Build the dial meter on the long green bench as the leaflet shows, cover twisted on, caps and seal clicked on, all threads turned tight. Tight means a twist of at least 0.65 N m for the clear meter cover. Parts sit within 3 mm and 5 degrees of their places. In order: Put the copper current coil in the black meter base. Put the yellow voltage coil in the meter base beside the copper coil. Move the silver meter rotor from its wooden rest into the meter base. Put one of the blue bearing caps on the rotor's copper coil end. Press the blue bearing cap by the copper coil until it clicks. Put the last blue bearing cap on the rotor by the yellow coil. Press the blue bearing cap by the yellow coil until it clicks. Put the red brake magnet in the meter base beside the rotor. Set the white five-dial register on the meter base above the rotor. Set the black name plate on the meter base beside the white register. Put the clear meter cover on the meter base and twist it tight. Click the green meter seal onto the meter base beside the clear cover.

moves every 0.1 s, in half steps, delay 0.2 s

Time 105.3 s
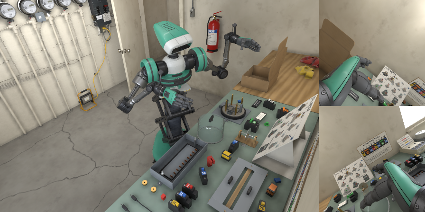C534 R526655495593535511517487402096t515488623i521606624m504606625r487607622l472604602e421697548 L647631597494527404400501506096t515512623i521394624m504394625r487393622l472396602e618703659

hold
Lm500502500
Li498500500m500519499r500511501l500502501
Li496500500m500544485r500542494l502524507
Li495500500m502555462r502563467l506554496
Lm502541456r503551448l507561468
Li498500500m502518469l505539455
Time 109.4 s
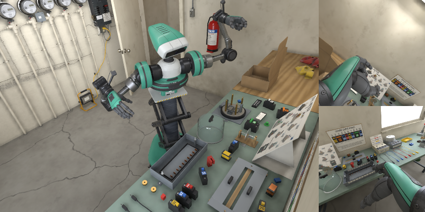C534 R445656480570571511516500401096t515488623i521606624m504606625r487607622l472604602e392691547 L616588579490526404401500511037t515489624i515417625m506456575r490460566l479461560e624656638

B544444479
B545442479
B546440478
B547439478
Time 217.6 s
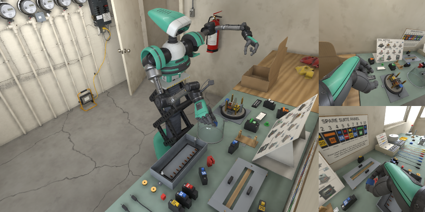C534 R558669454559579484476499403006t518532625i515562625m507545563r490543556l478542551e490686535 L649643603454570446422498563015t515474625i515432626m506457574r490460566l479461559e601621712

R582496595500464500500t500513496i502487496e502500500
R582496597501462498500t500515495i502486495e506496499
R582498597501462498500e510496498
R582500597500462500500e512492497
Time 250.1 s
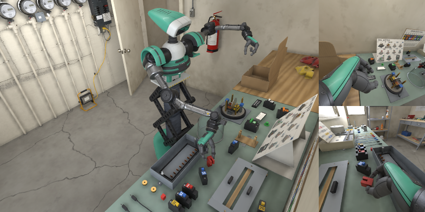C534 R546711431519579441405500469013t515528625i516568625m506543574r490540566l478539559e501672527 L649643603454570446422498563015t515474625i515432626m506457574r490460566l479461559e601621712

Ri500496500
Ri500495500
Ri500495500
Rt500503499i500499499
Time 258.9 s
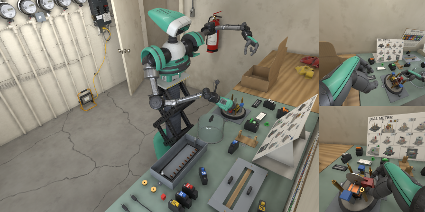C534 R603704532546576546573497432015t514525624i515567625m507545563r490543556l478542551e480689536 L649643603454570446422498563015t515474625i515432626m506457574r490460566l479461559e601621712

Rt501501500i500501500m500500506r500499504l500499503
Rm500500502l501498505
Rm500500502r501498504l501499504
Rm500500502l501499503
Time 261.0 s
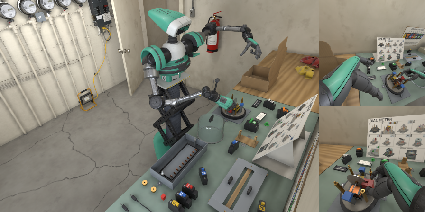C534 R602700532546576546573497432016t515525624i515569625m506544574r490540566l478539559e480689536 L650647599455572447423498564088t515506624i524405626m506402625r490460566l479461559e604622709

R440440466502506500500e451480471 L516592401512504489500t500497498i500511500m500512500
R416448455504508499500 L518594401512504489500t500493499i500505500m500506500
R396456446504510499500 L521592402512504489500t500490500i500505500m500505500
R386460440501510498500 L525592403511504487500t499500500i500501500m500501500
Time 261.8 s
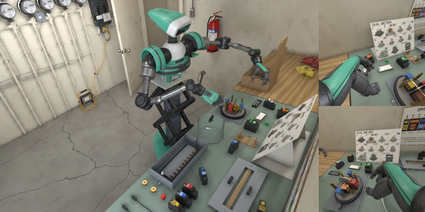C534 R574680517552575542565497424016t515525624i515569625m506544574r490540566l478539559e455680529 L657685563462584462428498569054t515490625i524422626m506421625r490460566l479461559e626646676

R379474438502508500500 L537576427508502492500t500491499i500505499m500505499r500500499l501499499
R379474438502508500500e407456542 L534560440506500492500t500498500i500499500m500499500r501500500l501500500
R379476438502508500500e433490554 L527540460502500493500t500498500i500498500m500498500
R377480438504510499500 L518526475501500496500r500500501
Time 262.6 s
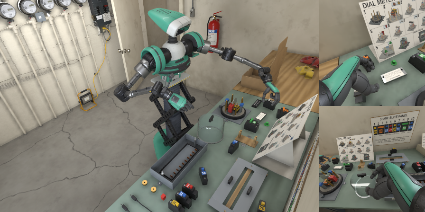C534 R527669493558572537555498417016t515525624i515569625m506544574r490540566l478539559e422670544 L668709540468590471430498572046t515483624i524423625m506422625r490460566l479461560e626657644

R441496470502504500500
R462498481
R481498490 L500500500
hold
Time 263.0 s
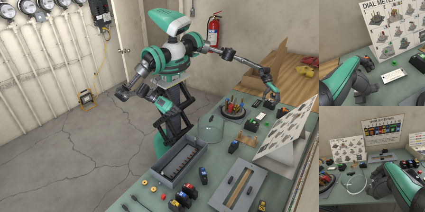C534 R510667485561571536552498414016t515525624i515569625m506544574r490540566l478539559e421673548 L669709539468590470430499571046t515483624i524423625m506422625r490460566l479461560e626657644

R500500498500502500500
hold
hold
hold
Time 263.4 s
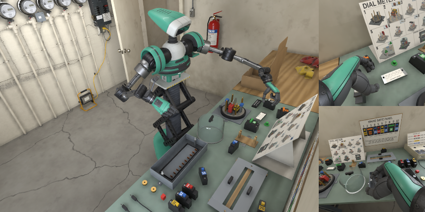C534 R508666483561571535551499414016t515525624i515569625m506544574r490540566l478539559e421673549 L669709539468590470430499571046t515483624i524423625m506422625r490460566l479461560e626657644

hold
L495508495
L489518490
L481532482
L475542475
L470550470
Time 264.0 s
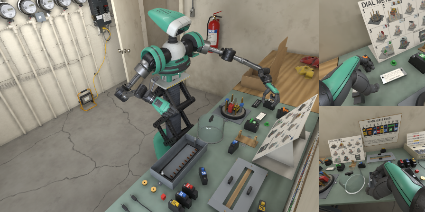C534 R508667483561571535551499414016t515525624i515569625m506544574r490540566l478539559e421673549 L668710539468590470430499571046t515483624i524423625m506422625r490460566l479461560e625658644

L470552472500500498500
L478544479
L484534487
L492520494
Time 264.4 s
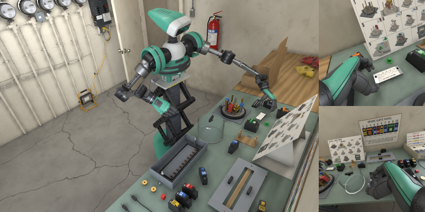C534 R508667483561571535551499414016t515525624i515569625m506544574r490540566l478539559e421673549 L662720533468590470430499571046t515483624i524423625m506422625r490460566l479461560e623662640

L495512495
hold
L500502500
hold
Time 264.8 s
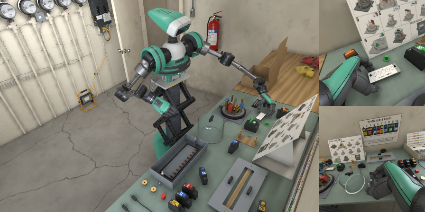C534 R508667483561571535551499414016t515525624i515569625m506544574r490540566l478539559e421673549 L660725531469590470430499571046t515483624i524423625m506422625r490460566l479461560e621664637

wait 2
Lt500494500i500505500m500505500
hold
Li500505500m500505500
Lt500495500i500505500m500505500
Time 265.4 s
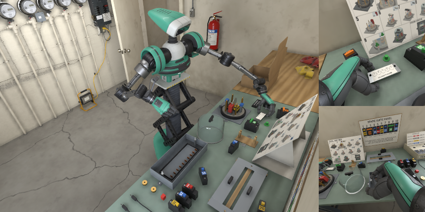C534 R508667483561571535551499414016t515525624i515569625m506544574r490540566l478539559e421673549 L660725531469590470430499571041t515481625i524425625m506425625r490460566l479461560e621664637

Lt500496500i500505500m500505500
Lt500501500i500501500m500502500
Lt500492498i499503499m500503499r500500499l500500499
Lt501482495i499507498m500506497r500500497l500500498
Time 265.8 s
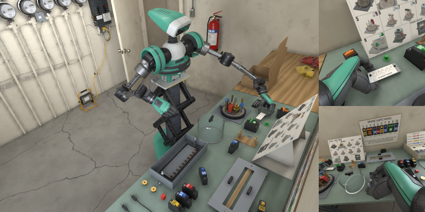C534 R508667483561571535551499414016t515525624i515569625m506544574r490540566l478539559e421673549 L660725531469590470430499571033t515478625i524430626m506429626r490460566l479461560e621664637

Lt502475493i499510497m499509496l501500497
Lt502478494i499511498m499510497r500500497
Lt502478494m499511497r500500497l501499497
Lr500500497
Li499511497r500500497l500500498
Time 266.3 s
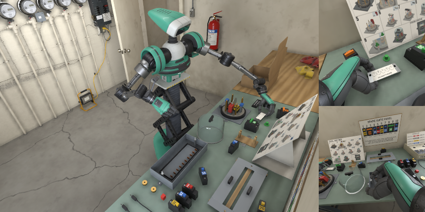C534 R508667483561571535551499414016t515525624i515569625m506544574r490540566l478539559e421673549 L660725531469590470430499571031t515475624i524430625m506430625r490460563l479461557e621664637

Lr500500497l500500498
hold
L500498500
L498490500r500499498l500499498
L496480501
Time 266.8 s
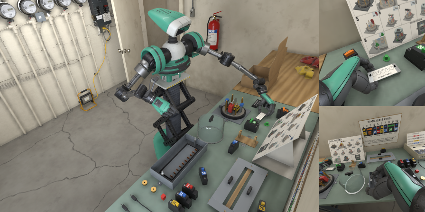C534 R508667483561571535551499414016t515525624i515569625m506544574r490540566l478539559e421673549 L660725531469590470430499571031t515476624i524430625m506430625r490460559l479460553e621664637

L487460505e516480521
L477442508500498500500r500499499l500499499
L462420514500496500500
L449408519500496502500
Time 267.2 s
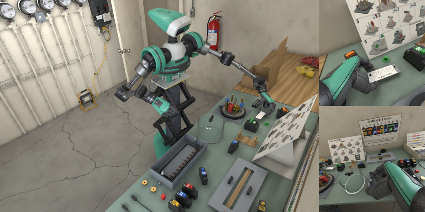C534 R508667483561571535551499414016t515525624i515569625m506544574r490540566l478539559e421673549 L659722532469590471430499571031t515476624i524430625m506430625r490460557l479460552e622663639

L440400523500496502500r499498499l500499500
L432404525500496502500
L425412529500496500500
L421422532500496500500
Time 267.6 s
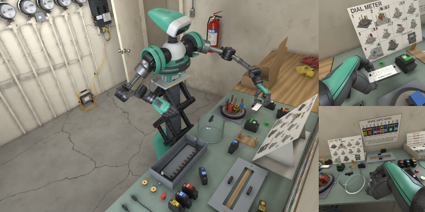C534 R508667483561571535551499414016t515525624i515569625m506544574r490540566l478539559e421673549 L650704535470590470428499569031t515476624i524430625m506430625r490458556l478458551e626657649

L420444535500494502500
L422468534e502484532
L435496529500498502500e500490525
L453512520500498502500
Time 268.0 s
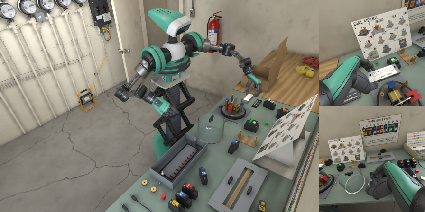C534 R508667483561571535551499414016t515525624i515569625m506544574r490540566l478539559e421673549 L635689541472590468425500566031t515476624i524430625m506430625r490457556l478458551e628652658

L474520511
L489516505
L496508501
hold
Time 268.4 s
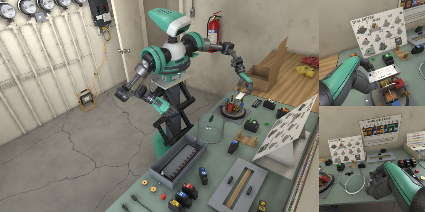C534 R508667483561571535551499414016t515525624i515569625m506544574r490540566l478539559e421673549 L624690546471590468424499565031t515476624i524430625m506430625r490457556l478458551e628651662

hold
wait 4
L500500502498500500500
L500502502496500501500
L500504502495498503500
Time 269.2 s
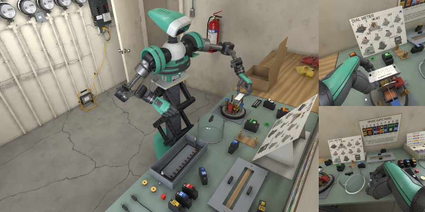C534 R508667483561571535551499414016t515525624i515569625m506544574r490540566l478539559e421673549 L624691546471590468424498565031t515476624i524430625m506430625r490457556l478458551e627652663

L500506502495498503500
L500508502497498503500
L500512502499500504500
L502514500504500507500
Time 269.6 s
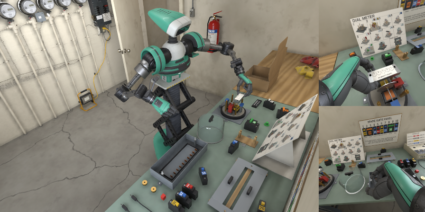C534 R508667483561571535551499414016t515525624i515569625m506544574r490540566l478539559e421673549 L624692546470589465424499564031t515476624i524430625m506430625r490457556l478458551e627652664

L502516500506500509500
L502516500509500510500
L502514500509500510500
L500512500509500510500
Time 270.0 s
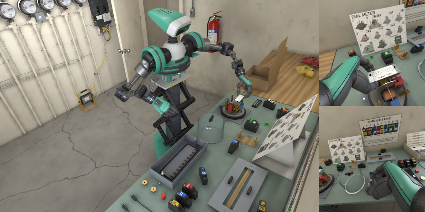C534 R508667483561571535551499414016t515525624i515569625m506544574r490540566l478539559e421673549 L624695546466588467423495564031t515476624i524430625m506430625r490457556l478458551e627653663

L498510500506500507500
L499508502
L497508503
hold
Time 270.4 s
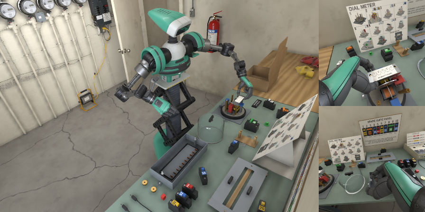C534 R508667483561571535551499414016t515525624i515569625m506544574r490540566l478539559e421673549 L624697546461587471424487564031t514476624i524430625m506430625r490457556l478458551e627653661

hold
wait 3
Lt502489498i499506499m500506499
L497508503t501500500i500501500m500501500
Lt500501500i500499500m500499500
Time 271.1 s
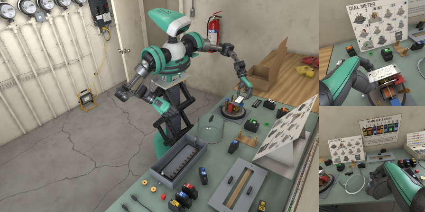C534 R508667483561571535551499414016t515525624i515569625m506544574r490540566l478539559e421673549 L624697546461587471424487564031t515476624i524430625m506430625r490457556l478458551e627654661

Lt500501500i500498500m500499500
Lt500501500i500498500m500499500
Lt500502500i500498500m500498500
Lt500505500i500495500m500496500r500501504l501502502
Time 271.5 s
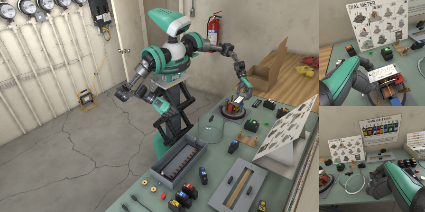C534 R508667483561571535551499414016t515525624i515569625m506544574r490540566l478539559e421673549 L624698546461587472424486564035t515478624i524428625m506427625r490457556l478458551e627654661

L500498500i500496500m500496499l500501503
Li500498500r500503504l501502505
Lm500499500r500501505l500501503
Lm500501500r500501505
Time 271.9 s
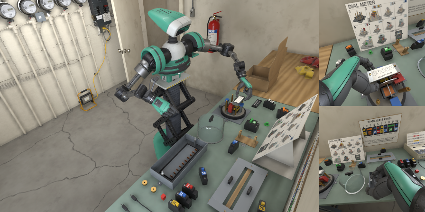C534 R508667483561571535551499414016t515525624i515569625m506544574r490540566l478539559e421673549 L624698546460587472424486564044t515482624i524424625m506423625r490458559l478459553e627654661

Lr500500504l500500502
Lm500501500
Lr500500502
Lr500500501l500500502
L500498500
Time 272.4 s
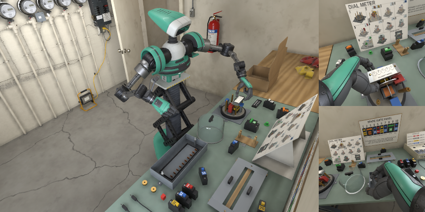C534 R508667483561571535551499414016t515525624i515569625m506544574r490540566l478539559e421673549 L624698546460587472424486564044t515483624i524424625m506424625r490460566l478460557e627654661

L500490500
L500480500l501500501
L503468503502494500500
L508460506503488497500l501501501
L519456512507474494500
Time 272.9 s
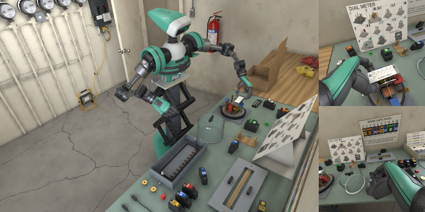C534 R508667483561571535551499414016t515525624i515569625m506544574r490540566l478539559e421673549 L624696546460587472424486563044t515483624i524424625m506424625r490460566l478460559e627653661

L530462519510460491500
L540478527514444490500
L547496531518434489500e504490468
L554512534522428488500
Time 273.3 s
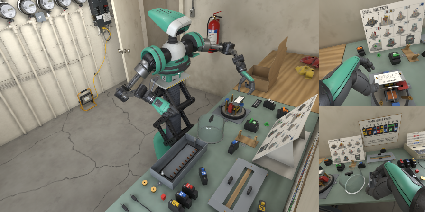C534 R508667483561571535551499414016t515525624i515569625m506544574r490540566l478539559e421673549 L629688549471591469412487545044t515483624i524424625m506424625r490460566l479461560e628651661

L558522535524426490500
L560532534525426494500
L563540536526426496500
L565548535527426499500
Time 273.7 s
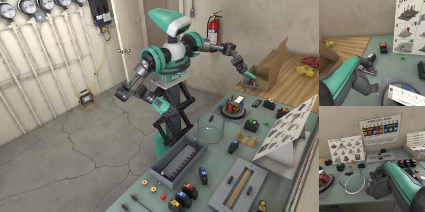C534 R508667483561571535551499414016t515525624i515569625m506544574r490540566l478539559e421673549 L641691556492596474401490496044t515483624i524424625m506424625r490460566l479461560e628650654

L563552536527428501500
L557550531524434504500e486508436
L548544527520444505500
L536534520514458505500
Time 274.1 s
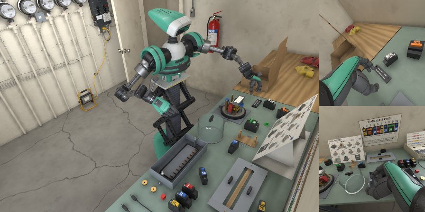C534 R508667483561571535551499414016t515525624i515569625m506544574r490540566l478539559e421673549 L654701564501600490415496447044t515483624i524424625m506424625r490460566l479461560e626654641

L522524515509474502500
L510510508504486501500
L503502503
hold
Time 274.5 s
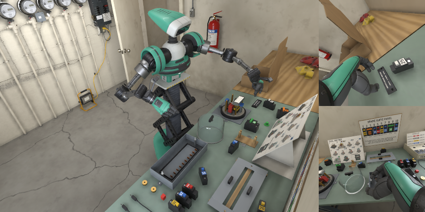C534 R508667483561571535551499414016t515525624i515569625m506544574r490540566l478539559e421673549 L660707568500600499432499426044t515483624i524424625m506424625r490460566l479461560e624655632

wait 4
Lt500502500i500497500m500499500
L500500500t500514501i500483498m500490500r500500504l500500501
Lt500533497i499464492m499477498r498491529l501502513
Lt500545487i497459487m499460491r495455548l497480540
